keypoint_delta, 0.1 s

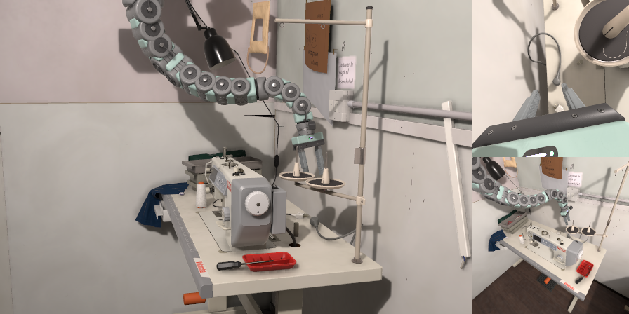R 294 341 1756, 20 97 -16, -91 12 -40, 54. Base. Camera 1310, 0 16 99, 100 -1 0

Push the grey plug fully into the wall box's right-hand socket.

R500505500 B500500500
